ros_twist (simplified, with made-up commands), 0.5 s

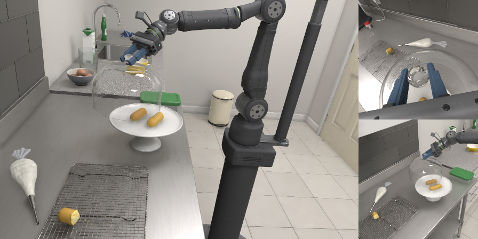R 569 192 335, 60 59 -54, 70 -71 0, 34. Camera 485 1191 613, -11 -89 -44, -99 6 11

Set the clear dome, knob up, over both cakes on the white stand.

twist: {linear: {x: -0.129, y: 0.005, z: -0.077}, angular: {x: 0.00, y: 0.00, z: 0.01}}
gripper: {position: 0.024}
